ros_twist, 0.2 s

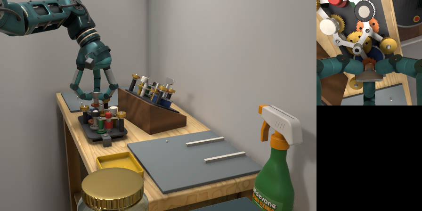R 293 233 78, 0 0 -100, -89 45 0, 20, tips 0 -18 137, 16 9 137, -16 9 137. Base. Camera 458 -701 379, 1 95 -32, 100 -1 1

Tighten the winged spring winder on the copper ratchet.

twist: {linear: {x: 0.000, y: 0.000, z: 0.000}, angular: {x: 0.00, y: 0.00, z: 0.00}}
gripper: {position: 0.012}
thumb: {thumb_x: 0.000, thumb_y: 0.007, thumb_z: 0.000}
index: {index_x: -0.010, index_y: -0.006, index_z: 0.001}
middle: {middle_x: 0.013, middle_y: -0.005, middle_z: 0.000}
cmd_vel: {linear: {x: 0.000, y: 0.000}, angular: {z: 0.00}}
